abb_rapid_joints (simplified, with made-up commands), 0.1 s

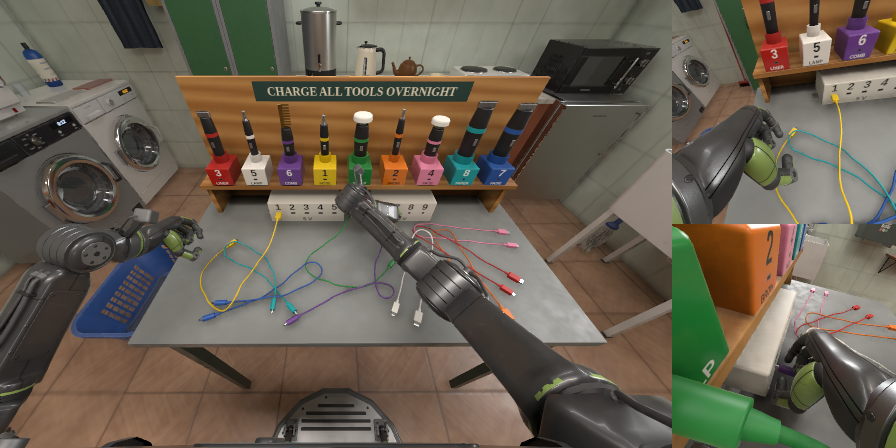R joints 54 1 -48 57 -9 -104 132, 638 -153 28, 45 -6 -89, -7 -100 4, 13, tips 17 27 106, 17 67 107, 7 43 72, -10 41 62, -22 40 56. L joints 1 52 12 120 56 -72 44, 454 337 115, 16 -43 -89, -96 -29 -3, 17, tips 18 -25 106, 17 -69 108, 6 -44 74, -10 -40 66, -21 -39 60. Torso joints 386. Base. Head 0 46. Camera 103 2 556, 69 0 -72, 0 -100 0
T_ROB_R: MoveAbsJ [54.0,0.9,-47.8,57.1,-9.3,-103.8,131.7], v10, fine, tool0;
T_ROB_R: g_MoveTo 12.9;
T_ROB_R: Set_thumb [17.1,27.1,106.3];
T_ROB_R: Set_index [17.3,66.6,107.4];
T_ROB_R: Set_middle [6.6,43.3,72.5];
T_ROB_R: Set_ring [-9.9,40.7,61.9];
T_ROB_R: Set_little [-21.9,39.8,56.1];
T_ROB_L: MoveAbsJ [1.0,51.6,12.0,120.4,55.8,-71.7,44.2], v10, fine, tool0;
T_ROB_L: g_MoveTo 17.0;
T_ROB_L: Set_thumb [17.5,-24.5,106.3];
T_ROB_L: Set_index [17.1,-69.4,108.2];
T_ROB_L: Set_middle [6.4,-43.6,74.1];
T_ROB_L: Set_ring [-9.9,-40.3,66.2];
T_ROB_L: Set_little [-21.1,-39.4,59.7];
Set_torso [386.1];
Set_base [0.0,0.0,0.0];
Set_head [0.0,45.9];

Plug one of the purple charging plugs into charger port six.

T_ROB_R: g_MoveTo 12.5;
T_ROB_R: Set_thumb [17.0,26.7,106.3];
T_ROB_R: Set_index [17.2,66.0,107.6];
T_ROB_R: Set_middle [5.6,44.3,75.5];
T_ROB_R: Set_ring [-9.9,40.7,63.9];
T_ROB_R: Set_little [-21.6,39.9,57.5];
T_ROB_L: MoveAbsJ [1.0,51.6,11.9,120.3,55.8,-71.7,44.2], v10, fine, tool0;
T_ROB_L: g_MoveTo 17.5;
T_ROB_L: Set_thumb [17.4,-24.1,106.3];
T_ROB_L: Set_middle [6.5,-43.7,74.2];
T_ROB_L: Set_ring [-10.0,-40.4,65.9];
T_ROB_L: Set_little [-21.5,-39.6,58.9];
Set_base [0.1,0.1,0.0];
Set_head [-0.1,45.8];
